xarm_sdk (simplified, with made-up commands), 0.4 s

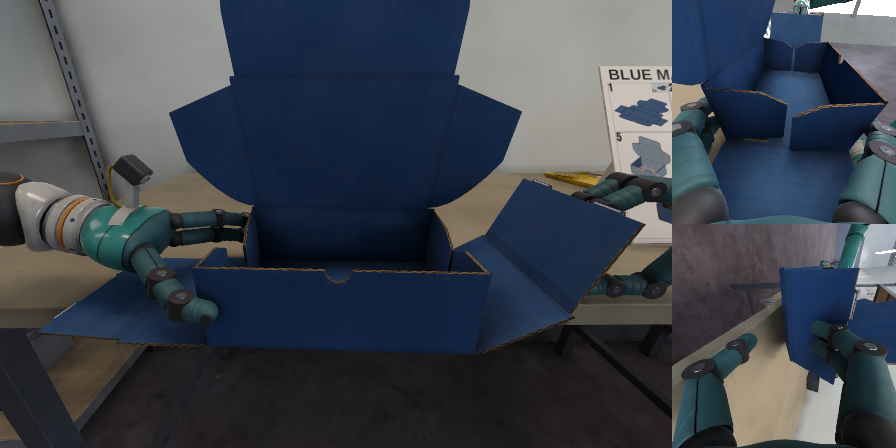R 433 -249 843, 8 90 -42, 4 42 91, 60, tips 0 -39 146, 12 37 147, -12 38 147. L 460 102 823, 3 -97 -26, -100 -3 0, 126, tips 0 89 135, 12 -78 142, -12 -78 142. Base. Head 0 22. Camera 192 0 972, 93 0 -37, 0 -100 0
right.set_servo_cartesian([432.6, -248.9, 842.9, 115.1, -0.3, 175.0])
right.set_gripper_position(402)
right.move_thumb(0.0, -39.1, 145.6)
right.move_index(11.5, 37.5, 146.9)
right.move_middle(-11.5, 37.9, 146.7)
left.set_servo_cartesian([459.5, 102.3, 823.2, -179.0, -75.2, -89.2])
left.set_gripper_position(850)
left.move_thumb(0.0, 89.3, 134.6)
left.move_index(11.5, -78.2, 142.2)
left.move_middle(-11.5, -78.3, 142.1)
base.move(0.0, 0.0, 0.0)
head.move(-0.1, 22.0)

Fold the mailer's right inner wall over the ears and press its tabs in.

right.set_servo_cartesian([428.0, -189.4, 859.4, 117.4, -0.1, 177.6])
right.set_gripper_position(405)
right.move_thumb(0.0, -38.4, 146.0)
right.move_index(11.5, 37.7, 147.0)
right.move_middle(-11.5, 37.7, 146.9)
left.set_servo_cartesian([459.2, 102.2, 821.8, -179.2, -75.1, -89.0])
left.move_thumb(0.0, 80.4, 141.2)
left.move_index(11.5, -70.1, 147.9)
left.move_middle(-11.5, -65.8, 149.3)
